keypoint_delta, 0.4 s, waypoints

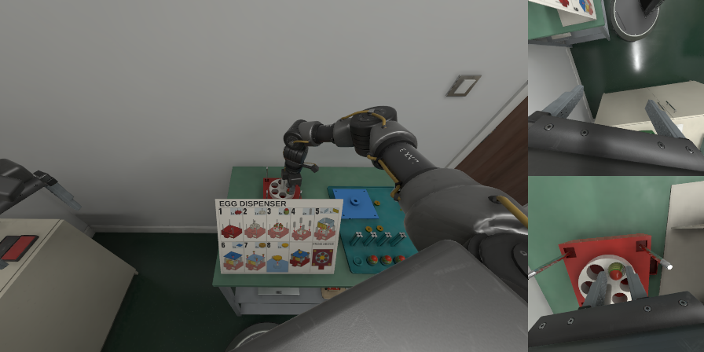R 118 664 550, 0 100 0, 13 0 -99, 34. L -403 317 166, 0 100 0, -39 0 -92, 110. Base. Camera 777, 0 73 69, 100 0 0

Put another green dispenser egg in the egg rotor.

R507424497500500500499500500 L500500500 B500500500
